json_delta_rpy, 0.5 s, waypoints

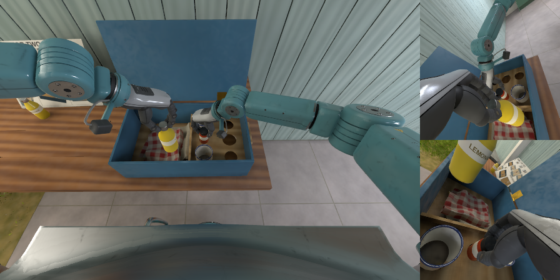R 478 26 116, 0 0 -100, 48 88 0, 29, tips 15 24 125, 21 67 125, 4 68 125. L 384 127 280, 0 0 -100, -57 82 0, 16, tips 16 -29 124, 21 -62 125, 4 -60 125. Base. Head 0 57. Camera 113 0 628, 54 0 -84, 0 -100 0

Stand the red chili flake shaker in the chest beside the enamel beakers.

{"right": {"position": {"x": 0.5, "y": 0.6, "z": -35.2}, "grip": 0.15, "thumb": {"thumb_x": 0.9, "thumb_y": 11.6, "thumb_z": -2.5}, "index": {"index_x": -0.5, "index_y": -6.6, "index_z": -1.8}, "middle": {"middle_x": -0.5, "middle_y": -4.3, "middle_z": -1.0}}, "left": {"position": {"x": -0.1, "y": -0.1, "z": 0.7}, "rotation": {"roll": -0.1, "pitch": 0.0, "yaw": 0.1}, "grip": 0.01, "thumb": {"thumb_x": 0.5, "thumb_y": -11.0, "thumb_z": -3.0}, "index": {"index_x": -1.2, "index_y": 9.0, "index_z": -2.9}, "middle": {"middle_x": -0.4, "middle_y": 3.8, "middle_z": -1.9}}, "head": {"pan": -0.1, "tilt": -0.2}}
